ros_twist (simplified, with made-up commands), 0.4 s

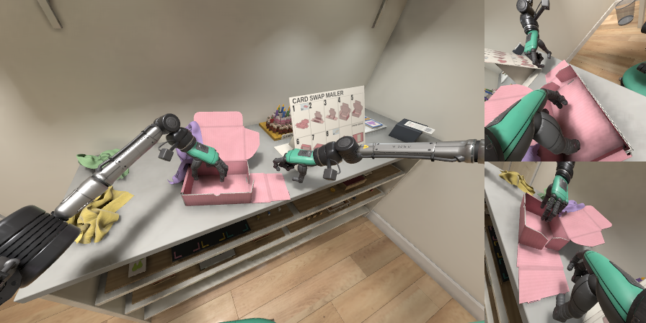R 550 -216 57, 14 17 -98, 60 77 22, 32, tips 16 14 109, 16 80 111, 6 44 74, -10 40 66, -22 39 60. L 555 62 67, 0 6 -100, 2 100 6, 74, tips 15 -4 125, 24 -92 126, 7 -93 125, -10 -40 67, -22 -39 59. Base. Head -6 33. Camera 150 -10 489, 75 -8 -66, -10 -99 1

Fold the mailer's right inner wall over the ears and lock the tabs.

right_twist: {linear: {x: 0.005, y: 0.004, z: -0.080}, angular: {x: -0.01, y: 0.00, z: 0.03}}
right_gripper: {position: 0.024}
right_thumb: {thumb_x: 0.000, thumb_y: 0.019, thumb_z: -0.003}
right_index: {index_x: 0.001, index_y: -0.018, index_z: -0.006}
right_middle: {middle_x: 0.000, middle_y: 0.000, middle_z: -0.004}
right_ring: {ring_x: 0.000, ring_y: 0.000, ring_z: -0.004}
right_little: {little_x: 0.002, little_y: 0.001, little_z: -0.003}
left_twist: {linear: {x: 0.013, y: 0.013, z: -0.092}, angular: {x: -0.09, y: 0.00, z: 0.02}}
left_gripper: {position: 0.069}
left_thumb: {thumb_x: 0.000, thumb_y: 0.012, thumb_z: 0.000}
left_index: {index_x: 0.000, index_y: 0.002, index_z: -0.003}
left_middle: {middle_x: -0.001, middle_y: 0.004, middle_z: 0.000}
left_ring: {ring_x: 0.000, ring_y: 0.000, ring_z: 0.001}
left_little: {little_x: 0.000, little_y: 0.000, little_z: 0.000}
cmd_vel: {linear: {x: 0.000, y: 0.000}, angular: {z: 0.000}}
head: {pan: 0.00, tilt: 0.00}
